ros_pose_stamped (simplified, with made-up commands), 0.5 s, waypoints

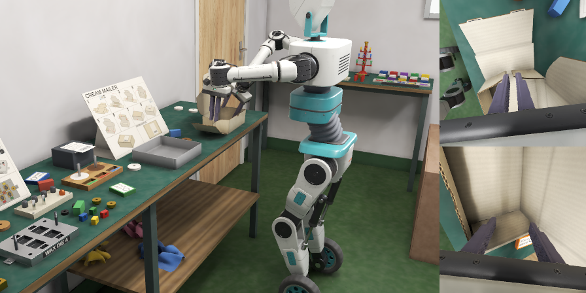R 522 -74 63, 51 -25 -82, 84 -7 54, 72. L 500 126 75, 9 0 -100, 100 2 9, 14. Base. Camera -543 1942 696, 46 -82 -34, -87 -49 1
right_pose: {position: {x: 0.5216, y: -0.0740, z: 0.0630}, orientation: {x: 0.722, y: 0.624, z: 0.116, w: 0.276}}
right_gripper: {position: 0.0716}
left_pose: {position: {x: 0.5004, y: 0.1258, z: 0.0754}, orientation: {x: 0.699, y: 0.714, z: 0.033, w: 0.033}}
left_gripper: {position: 0.0137}
base: {forward: 0.0000, left: 0.0000, turn_left: 0.000}

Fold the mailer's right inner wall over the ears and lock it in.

right_pose: {position: {x: 0.5207, y: -0.0790, z: 0.0508}, orientation: {x: 0.724, y: 0.623, z: 0.118, w: 0.271}}
right_gripper: {position: 0.0698}
left_pose: {position: {x: 0.5010, y: 0.1175, z: 0.0642}, orientation: {x: 0.697, y: 0.715, z: 0.007, w: 0.048}}
left_gripper: {position: 0.0134}
base: {forward: -0.0001, left: 0.0000, turn_left: 0.000}
